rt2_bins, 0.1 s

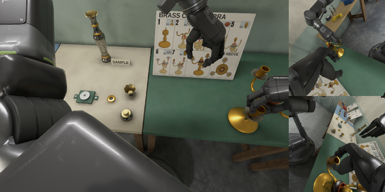R 412 -124 219, -1 2 -100, -30 95 2, 19, tips 15 30 124, 24 64 125, 6 63 125, -10 43 56, -22 42 51. L 425 100 293, 0 0 -100, -4 100 0, 36, tips 15 -21 124, 24 -73 126, 6 -72 125, -10 -40 66, -22 -39 59. Base. Head 35 57. Camera 69 41 608, 41 32 -85, 58 -82 -2

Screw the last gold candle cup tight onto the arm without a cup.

0 128 128 128 128 129 94 245 128 127 128 128 129 128 128 129 128 128 128 128 128 128 128 128 128 128 128 128 128 159 128 128 128 128 128 128 128 128 128 128 128 128 128 128 128 128 128 128 128 128
